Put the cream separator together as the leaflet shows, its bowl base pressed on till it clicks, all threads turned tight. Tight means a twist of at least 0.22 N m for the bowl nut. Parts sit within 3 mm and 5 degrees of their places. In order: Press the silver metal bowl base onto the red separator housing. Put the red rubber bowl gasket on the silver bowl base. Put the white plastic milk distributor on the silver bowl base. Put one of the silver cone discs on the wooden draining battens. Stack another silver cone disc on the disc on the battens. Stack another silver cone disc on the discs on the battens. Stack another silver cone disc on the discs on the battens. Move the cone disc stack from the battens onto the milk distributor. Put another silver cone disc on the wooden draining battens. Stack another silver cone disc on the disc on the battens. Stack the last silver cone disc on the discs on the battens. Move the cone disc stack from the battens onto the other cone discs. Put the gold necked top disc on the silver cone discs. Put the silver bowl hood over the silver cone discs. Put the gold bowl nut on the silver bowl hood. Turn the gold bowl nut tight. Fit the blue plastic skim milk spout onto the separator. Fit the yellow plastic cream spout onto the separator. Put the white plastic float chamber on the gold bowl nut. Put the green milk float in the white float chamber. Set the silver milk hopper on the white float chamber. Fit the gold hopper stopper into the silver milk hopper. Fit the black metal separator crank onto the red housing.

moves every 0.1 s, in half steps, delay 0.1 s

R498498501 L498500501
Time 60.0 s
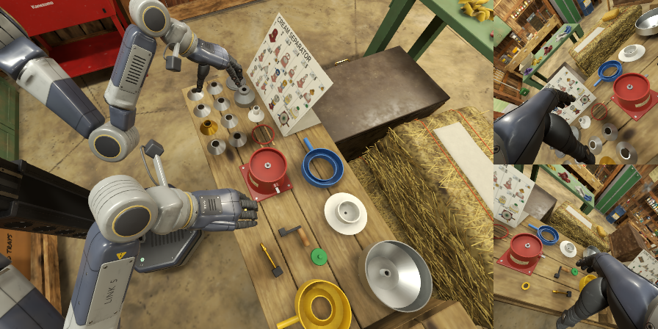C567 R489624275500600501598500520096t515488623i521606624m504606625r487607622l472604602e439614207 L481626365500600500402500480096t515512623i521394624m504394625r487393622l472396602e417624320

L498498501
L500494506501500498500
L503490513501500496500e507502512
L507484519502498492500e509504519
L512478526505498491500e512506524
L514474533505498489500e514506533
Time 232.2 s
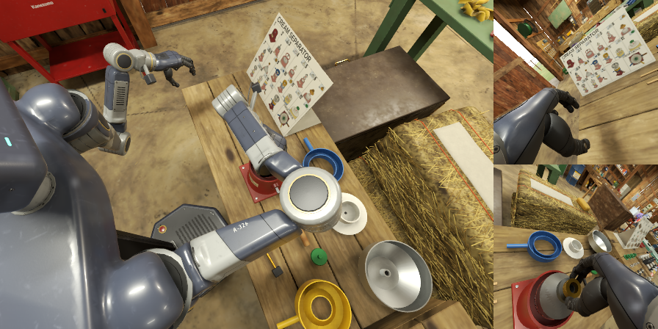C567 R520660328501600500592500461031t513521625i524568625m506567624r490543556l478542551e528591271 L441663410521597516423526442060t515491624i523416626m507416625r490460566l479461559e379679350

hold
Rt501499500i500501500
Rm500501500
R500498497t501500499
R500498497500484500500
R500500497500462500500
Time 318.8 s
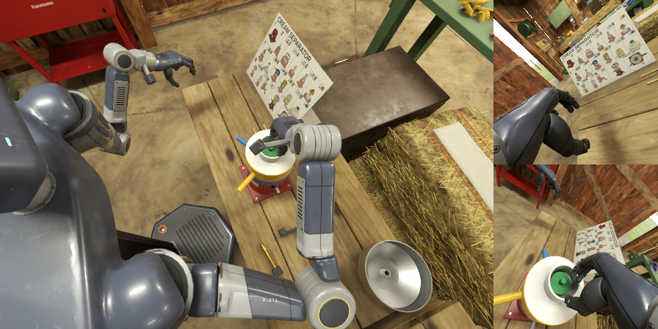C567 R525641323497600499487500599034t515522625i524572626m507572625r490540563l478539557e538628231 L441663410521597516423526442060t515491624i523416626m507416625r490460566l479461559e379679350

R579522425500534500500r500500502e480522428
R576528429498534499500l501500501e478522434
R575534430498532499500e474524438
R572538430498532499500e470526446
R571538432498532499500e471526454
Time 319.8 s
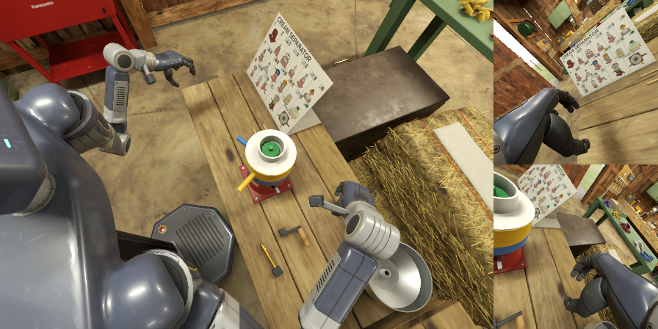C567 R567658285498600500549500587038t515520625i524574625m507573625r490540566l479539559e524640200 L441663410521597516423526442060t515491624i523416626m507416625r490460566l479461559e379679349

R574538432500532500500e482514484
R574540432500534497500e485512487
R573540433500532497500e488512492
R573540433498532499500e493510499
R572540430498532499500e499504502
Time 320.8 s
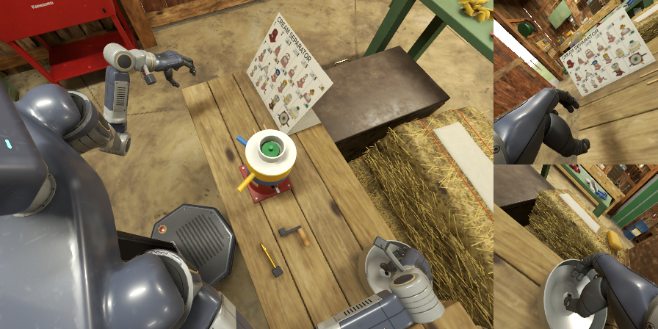C567 R609681247499600500591501542038t515520625i524574625m507573625r490540566l479539559e520645197 L441663410521597516423526442060t515491624i523416626m507416625r490460566l479461559e379679350

R536518467498516499500e512490510
R518510481500510497500e508494506
R507502495e503498503
R500498500e503500503
hold
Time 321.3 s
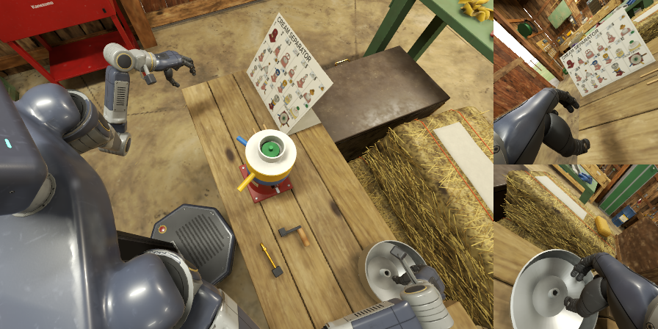C567 R618687239500600500596500529038t515520625i524574625m507573625r490540566l479539559e522644200 L441663410521597516423526442060t515491624i523416626m507416625r490460566l479461559e379679349

hold
hold
R497512500
R497528500
R497540500
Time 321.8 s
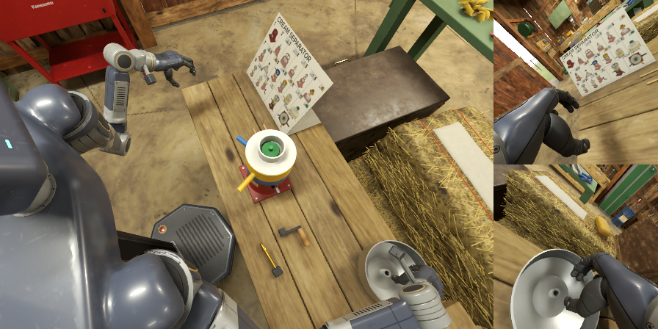C567 R618689239500600500596500529038t515520625i524574625m507573625r490540566l479539559e522645200 L441663410521597516423526442060t515491624i523416626m507416625r490460566l479461559e379679350

R496546502
R497550500
R496550499
R496548499
R496548502
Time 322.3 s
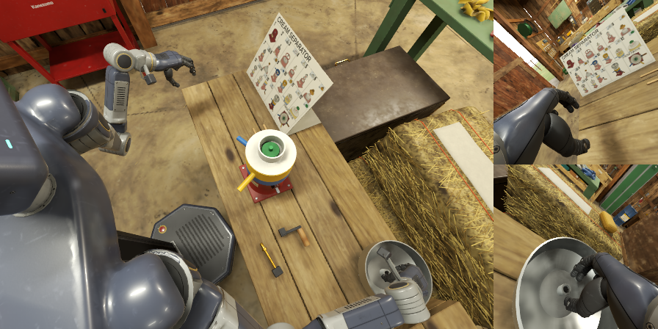C567 R617702239500600500596500529038t515520625i524574625m507573625r490540566l479539559e520650202 L441663410521597516423526442060t515491624i523416626m507416625r490460566l479461559e379679350

R499540502
R497528500e502504507
R497514500
hold
hold
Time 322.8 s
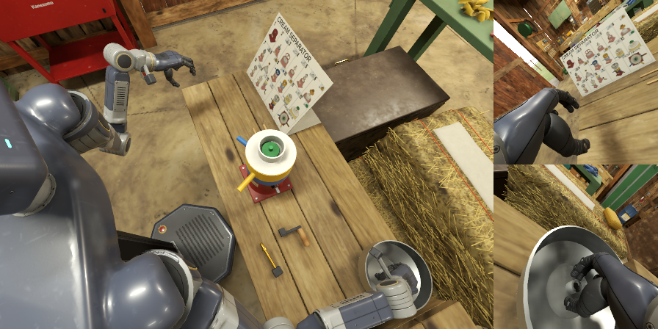C567 R617711240500600500596500529038t515520625i524574625m507573625r490540566l479539559e519653205 L441663410521597516423526442060t515491624i523416626m507416625r490460566l479461559e379679350

R498498499t500505500i500497500m500496500
Rt500506500i500496500m500495500
Rt500506500m500495500
Rt500505500i500496500m500495500
Rt500505500i500496500m500495500
Rt500505500i500496500m500495500
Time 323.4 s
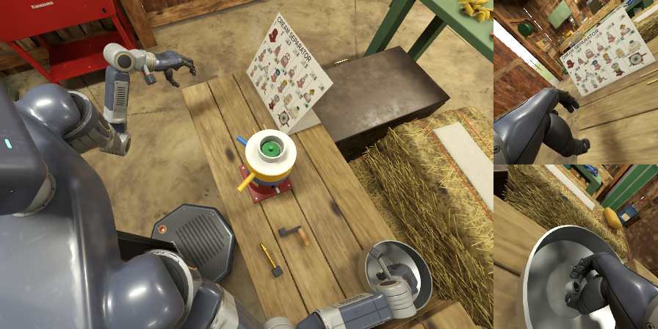C567 R617711240500600500596500529026t515527625i524569625m507567625r490540566l479539559e519653205 L441663410521597516423526442060t515491624i523416626m507416625r490460566l479461559e379679349

Rt500505500i500496500m500495500
Rt500500499i500496500m500497500
Ri500496500m500500499
Ri500496500
Ri500496500
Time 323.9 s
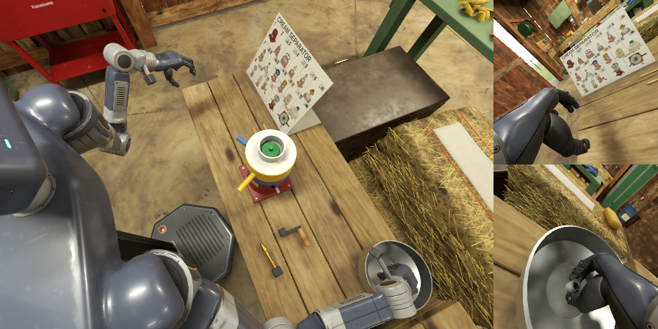C567 R617710240500600500596500529019t515529624i524563625m507563626r490540566l479539559e519653205 L441663410521597516423526442060t515491624i523416626m507416625r490460566l479461559e379679349

Rt500505499i499499499m499497499
Rt501511498i499497499m499494499r500500497l500500498
Rt501509498i499498499m499495499
Rt501509498i499496499m500495499r500500497l501500497
Rt501510497i499495498m500494498r500500497
Rt501511497l501500498
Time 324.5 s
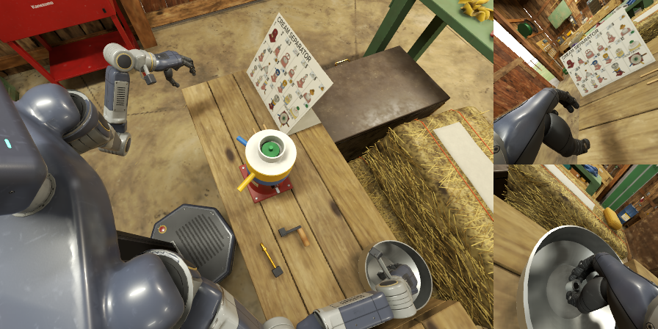C567 R617711240500600500596500529016t515531624i524562625m506563625r490540562l479539556e519653205 L441663410521597516423526442060t515491624i523416626m507416625r490460566l479461559e379679349

Rt501512497i499494499m500493498r500500497l500500498
Rt500512497r500500497l500500498
R497494500l500500498
R497482500m500493497r500501497l500501498
R495468503500498500500
R487456510500496500500t501514496i499494498l500501498
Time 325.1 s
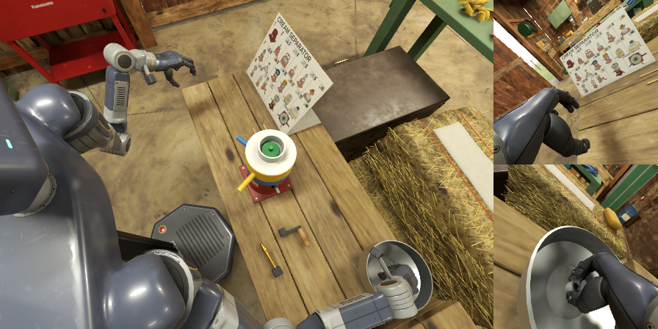C567 R617709240500600500596500529016t515531624i524561626m507562626r491541558l479540553e519653204 L442663410521597516423526442060t515491624i523416626m507416625r490460566l479461559e379679349

R476450519500494500500t501516495i499493497m499491496r499501499
R460446534500488500500t501518494l500501499
R447442547500482500500i499493497r499501499e488496477
R438440555500478500500r500501499e490492478
R435436558502478501500m500490496e493492484
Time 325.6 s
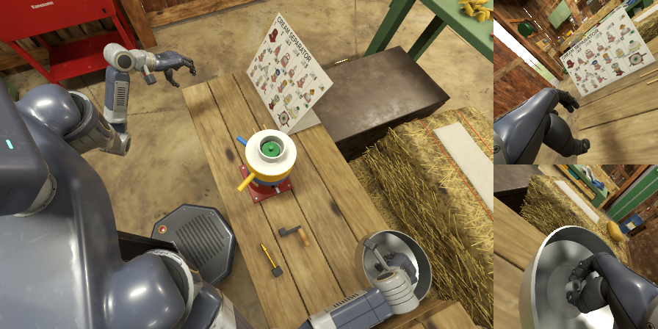C567 R607695248500600500592500540015t515531624i524561625m506562625r490542556l478541551e517652199 L441663410521597516423526442060t515491624i523416626m507416625r490460566l479461559e379679350

R435434558502478501500e499490489
R435436558502478501500e504488493
R434436559502478501500e507484495
R434434559500478500500e511480499
R435434558500478500500e517478504
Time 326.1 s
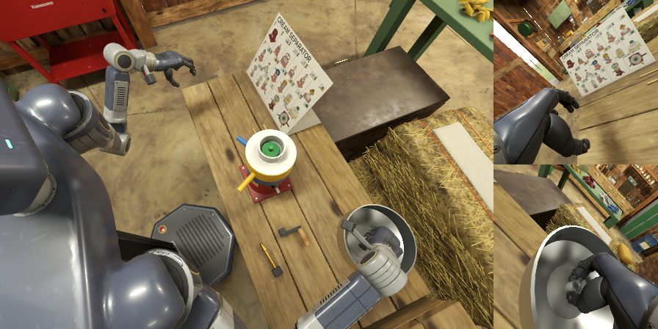C567 R590678264500600500581500558015t515531624i524561625m507562626r490542556l478541551e516649196 L441663410521597516423526442060t515491624i523416626m507416625r490460566l479461559e379679350

R435436558500480503500e522478508
R435436558500480503500e525474511
R434436559500478500500e527470515
R435436558500478500500e530468520
R434436556502478501500e532468524
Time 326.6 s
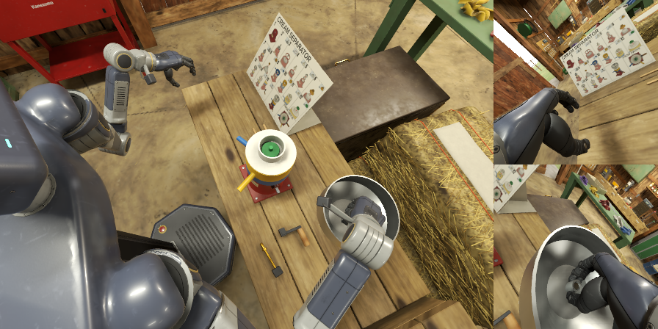C567 R572661281500600499568500573015t515531624i524561625m507562626r490542556l478541551e521643198 L441663410521597516423526442060t515491624i523416626m507416625r490460566l479461559e379679350

R434436556502478501500e532466527
R436436556500478500500e534460534
R435438558500478500500e534460540
R432440558502476501500t502517495m499489495r500501500e534460547
R430450561500476500500e531464553
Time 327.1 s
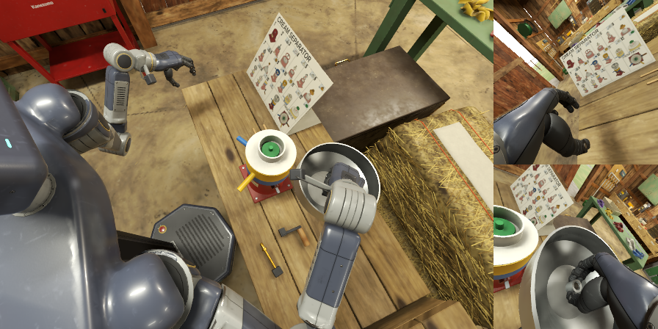C567 R554644297500600500551500586015t515531624i524561625m507562626r490542556l478541551e530633206 L441663410521597516423526442060t515491624i523416626m507416625r490460566l479461559e379679350

R427460564500478500500e529464556
R425470567502476501500
R422480567502476501500
R422488567500476500500
R423494566500476500500e513482568
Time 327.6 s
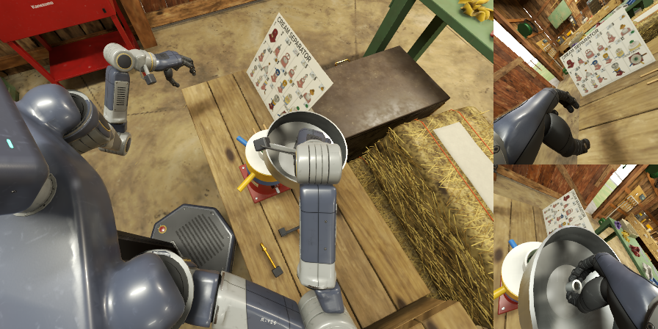C567 R533636315500600500530500595015t515531624i524561625m506562625r490543556l478541551e537625222 L441663410521597516423526442060t515491624i523416626m507416625r490460566l479461559e379680350

R435496555500476500500e508488559
R449500541502480501500e503496542
R468510525502490501500
R482518511
R492512504
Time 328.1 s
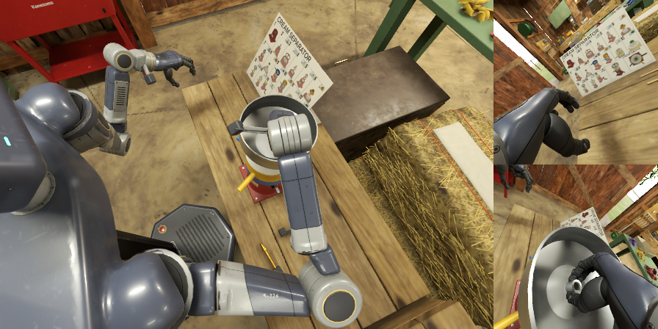C567 R520638328500600499514501599015t515531624i524561625m506562625r490543556l478541551e539622236 L441663410521597516423526442060t515491624i523416626m507416625r490460566l479461559e379679349

hold
hold
hold
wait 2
R501498496
hold
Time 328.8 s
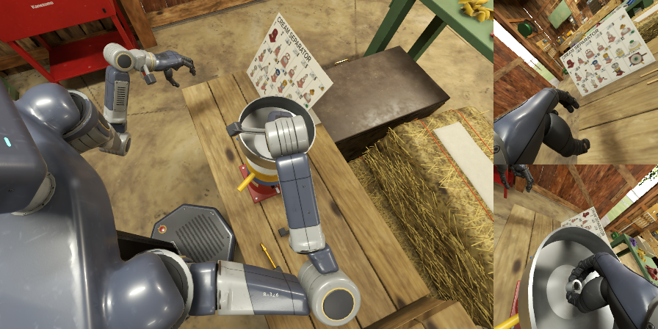C567 R519639328499600500514500599015t515531624i524561625m506562625r490543556l478541551e539623236 L441663410521597516423526442060t515491624i523416626m507416625r490460566l479461559e379679349

Rt500517494i499494498m499489494
hold
hold
R496498499500500494500
R496502499499500489500
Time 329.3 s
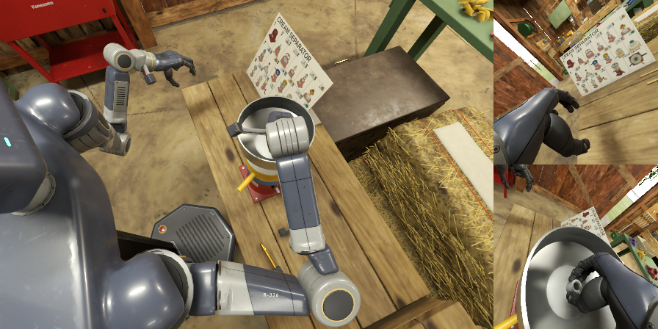C567 R520639328500600500514500599015t515531624i524561625m505562625r490543556l478541551e539623236 L441663410521597516423526442060t515491624i523416626m507416625r490460566l479461559e379679349

R496508499499498492500
R496514499500498494500
R498518499
R500518497
R500510497
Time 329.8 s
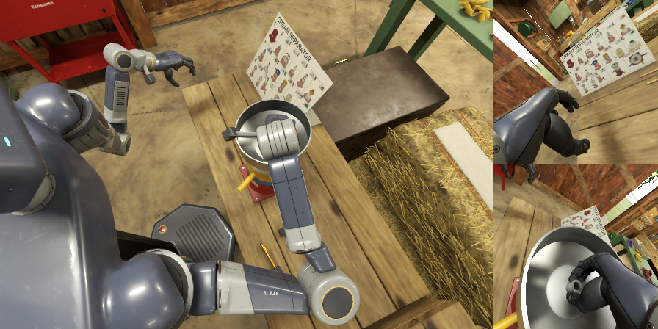C567 R519643328506600499513500599015t515531624i524561625m505562625r490543556l478541551e539624237 L441663410521597516423526442060t515491624i523416626m507416625r490460566l479461559e379679349

hold
R497498497
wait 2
Lt500502500i499497500m499505498
Lt500509501i497490501m498519489
Lt500516500i494483500m499537469
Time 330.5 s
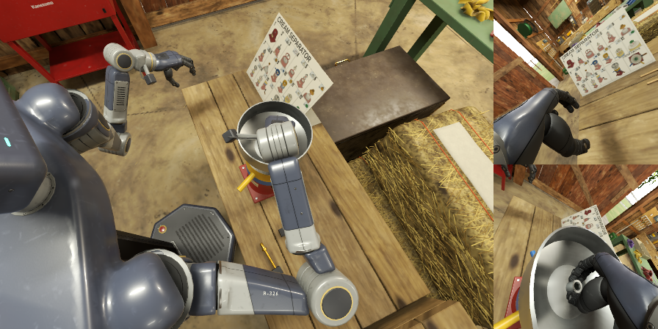C567 R519644328506600499513500599015t515531624i524561625m505562625r490543556l478541551e539625236 L441663410521597516423526442060t515491624i523415626m506417625r490460566l479461559e379679349

Lt500518499i493483498m500533460
Lt500513498m501519463
Lm501505479
hold
Lm501500497
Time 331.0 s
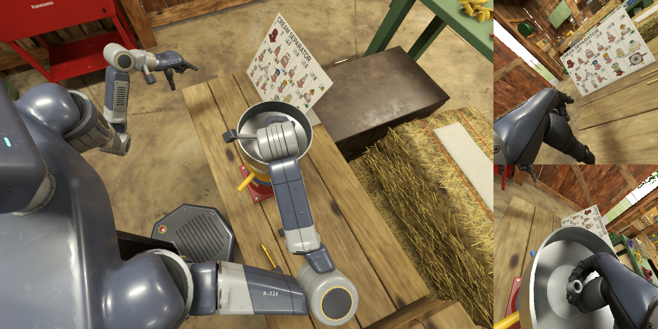C567 R519644328506600499513500599015t515531624i524561625m505562625r490543556l478541551e539625236 L441663410521597516423526442071t515512623i516396624m506456577r490460566l479461559e379679349

R500500497t500513496i499496499m500492496 Lm500500499
Rt500504499i500499500m500497499 Lm500500499
Rt500499500i500501500m500501500
Rt500498500i500502500m500502500
Rt500497500i500503500m500503500
Rt500496500i500504500m500504500
Rt500494500i500506500m500505500r500498503l500499501
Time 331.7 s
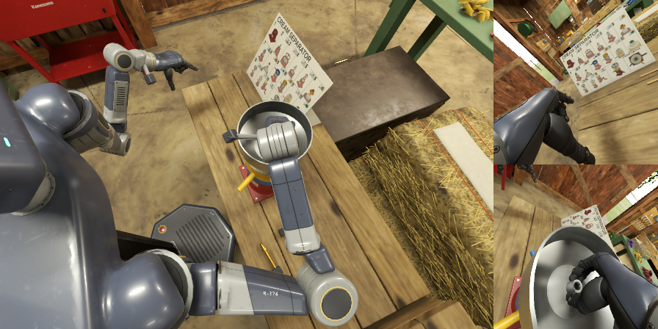C567 R519644328506600499513500599021t514528624i524564625m505565625r490543556l478541551e539625236 L441663410521597516423526442071t515512623i515396624m506456574r490460566l479461559e379679349

Rt500496500r500499503l500498505
Rm501503500r500498507l500499504
Ri500502500l500499503
R498496499r500500504l500500502
R498480499r500500502
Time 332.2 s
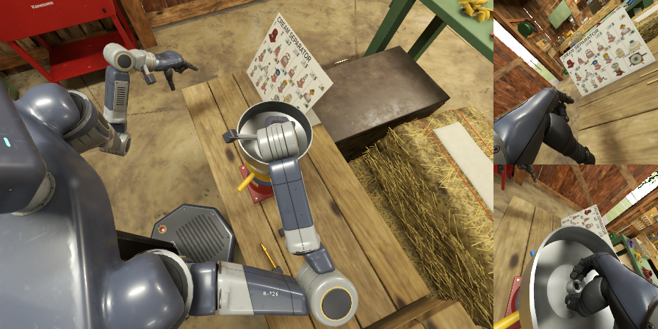C567 R519644328506600499513500599031t514524624i524570625m506570625r490541563l478540556e539625236 L441663410521597516423526442071t515512623i515396624m506456574r490460566l479461559e379679349

R498462499t501500500r500500502l501500502
R498436499
R501414496500502500500l500500502e504438517
R506404487501504498500r500499501l500500502
R512410473503506500500
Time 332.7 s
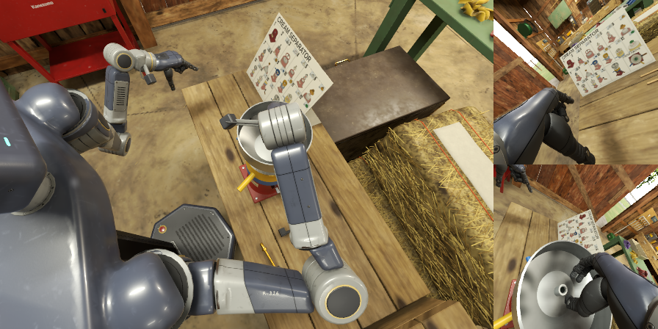C567 R520628328506600499514500599032t515524624i524570625m506570625r490541565l478540558e540616239 L441663410521597516423526442071t515512623i515396624m506456574r490460566l479461559e379679349

R528446442506516500500
R544482414508524499500
R553502401510528501500e488528400
R554508399508528499500
R549518402508526499500
